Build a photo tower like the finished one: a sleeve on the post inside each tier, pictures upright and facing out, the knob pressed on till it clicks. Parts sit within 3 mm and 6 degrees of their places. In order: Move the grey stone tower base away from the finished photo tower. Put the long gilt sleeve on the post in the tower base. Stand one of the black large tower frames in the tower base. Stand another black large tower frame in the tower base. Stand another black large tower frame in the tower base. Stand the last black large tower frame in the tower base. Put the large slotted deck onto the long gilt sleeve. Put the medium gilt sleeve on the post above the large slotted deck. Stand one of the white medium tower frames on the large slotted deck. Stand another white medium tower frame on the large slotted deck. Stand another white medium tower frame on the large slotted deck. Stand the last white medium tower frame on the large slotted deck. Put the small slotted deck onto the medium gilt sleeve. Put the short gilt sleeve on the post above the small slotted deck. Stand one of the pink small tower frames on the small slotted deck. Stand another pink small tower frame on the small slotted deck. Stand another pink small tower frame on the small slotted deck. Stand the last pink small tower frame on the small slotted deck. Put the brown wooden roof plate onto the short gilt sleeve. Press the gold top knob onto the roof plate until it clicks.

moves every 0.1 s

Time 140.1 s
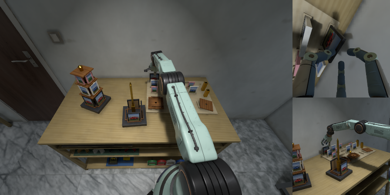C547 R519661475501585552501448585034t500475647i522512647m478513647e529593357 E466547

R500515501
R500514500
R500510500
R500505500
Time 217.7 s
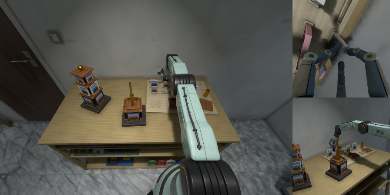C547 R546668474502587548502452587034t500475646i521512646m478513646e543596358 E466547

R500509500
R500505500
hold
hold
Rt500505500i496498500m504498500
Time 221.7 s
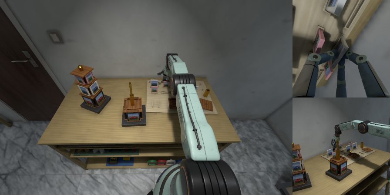C547 R546668469502592540502460592004t500482647i507503646m495503646e543595358 E466547

R500490497499500500500t500513494i486493491m515491490
R500486497i485492490m515491489
R500486498t500514493i484491489m516490488
R500490499t500515493i483491489m517490488
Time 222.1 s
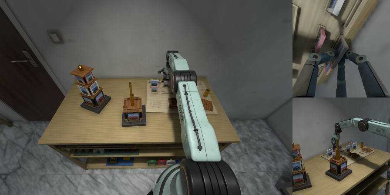C547 R546663468502592539502461592004t500482647i506503645m496503646e543590358 E466547

R500494500t500516492i482491488m518490487
Rt500517492i481490487m519489486
R500500500t500518491i480490486m520489485
Rt500518490i479489485m521488484
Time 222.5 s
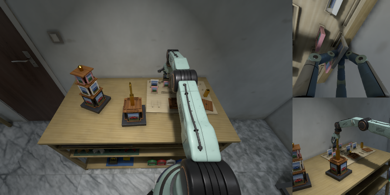C547 R546662468502592539502461592003t500483647i506502645m496502646e543589358 E466547

R500499500t500519490i478489484m522487483
R500492499t500520489i478488483m523487482
R498483496499499500500i477488482m523486481
R494473487499496499500t500521488i476487481m524486480
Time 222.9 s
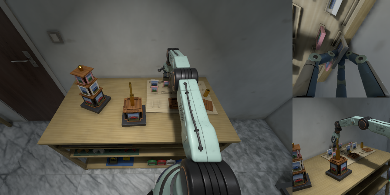C547 R545658467501592538502462592003t500483646i506502645m496502646e543585357 E466547

R489469474498493498500t500522488i475487480m525486479
R482468460496489497500t500522487i474486479m526485478
R475472450495483496500t500523487m526485477
R472478447494477494500
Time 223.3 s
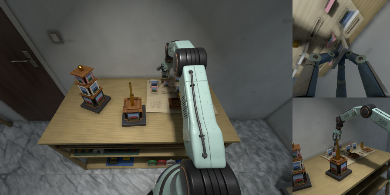C547 R538646451499594535484465592003t500483646i506502645m496503646e539557347 E466547

R472482448492472493500
R472486452491468494500
R472489457491466495500
R472491461492466496500
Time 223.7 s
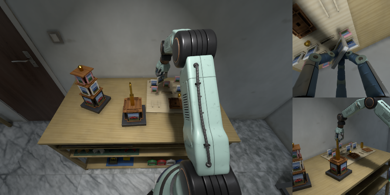C547 R526639430495597523441478578003t500483646i506502645m496503645e534541336 E466547

R472493461493465497500
R471493460494465499500
R469492459494465499500
R465492456495467500500
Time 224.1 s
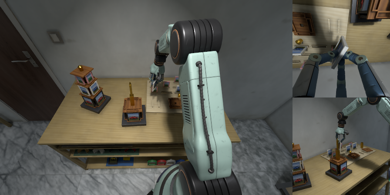C547 R513635411489599511409486540003t500483646i506502645m496503645e530533328 E466547

R462491452495469501500
R462490450496475502500
R464491452497481502500
R469494459498487502500
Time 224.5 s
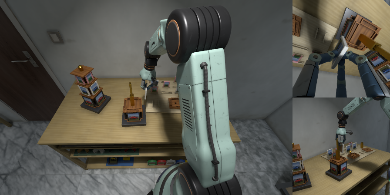C547 R497631390485599501401485504003t500483646i506502645m496503645e526525317 E466547

R475498466499492501500
R484505478499496501500
R491511488
R496510496
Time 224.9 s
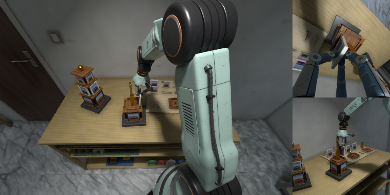C547 R490633379484599499401484496003t500483646i506502645m496503645e523522312 E466547

R499505499
hold
hold
hold
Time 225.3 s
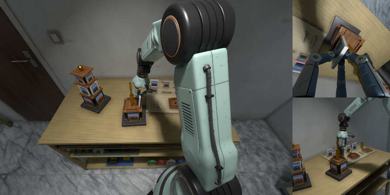C547 R489634379483599499401483496003t500483646i506502645m496503645e523522312 E466547

R501501501
R502502501499500499500
R502503500
R501503500
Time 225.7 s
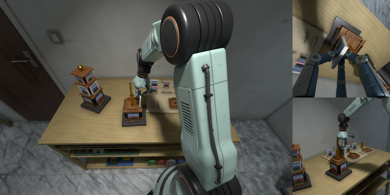C547 R490635379484599498401484496003t500483646i506502645m496503645e523523313 E466547

R501504500
R500505500
R499505500
R499504500500499502500
